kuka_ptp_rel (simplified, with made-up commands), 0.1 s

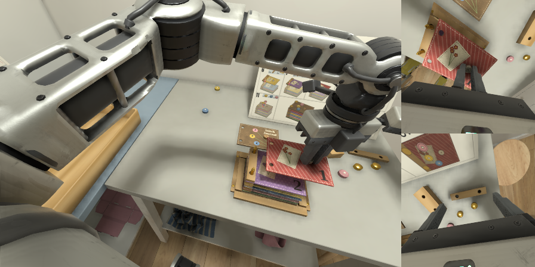R joints 83 35 -85 54 -98 78 13, 617 -294 64, 17 2 -99, 11 -99 0, 110. L joints 100 -3 -100 75 -78 83 106, 425 -89 122, 0 0 -100, 48 -87 0, 14. Torso joints 344. Base. Head 25 46. Camera 113 34 438, 63 30 -72, 43 -90 0

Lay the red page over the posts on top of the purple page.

R: PTP_REL {A1 -0.02, A2 0.01, A3 0.02, A4 -0.06, A5 0.02, A6 -0.02, A7 -0.07}
L: PTP_REL {A1 0.16, A2 1.67, A3 -0.17, A4 2.60, A5 -0.23, A6 -0.35, A7 0.89}
L: GRIP(0.3)
